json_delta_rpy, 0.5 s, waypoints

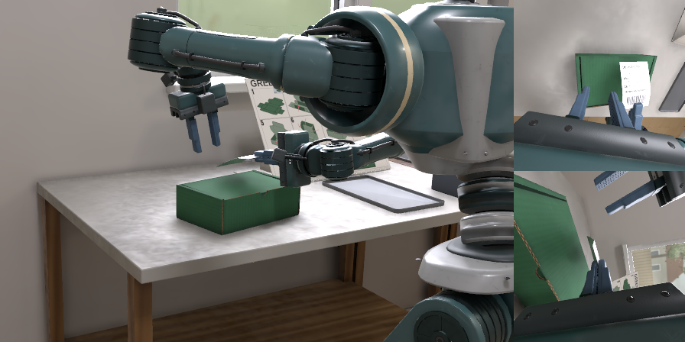R 483 -24 141, 99 1 -13, 13 0 99, 0. L 540 82 172, 1 -25 -97, -19 -95 24, 35. Base. Camera -579 1004 465, 70 -67 -23, -69 -73 3

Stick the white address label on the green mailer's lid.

{"right": {"position": {"x": -9.4, "y": 5.8, "z": -29.7}, "rotation": {"roll": 0.0, "pitch": 0.1, "yaw": 0.1}}, "left": {"position": {"x": 20.7, "y": -73.0, "z": -36.8}, "rotation": {"roll": 13.7, "pitch": 0.1, "yaw": 10.6}}}
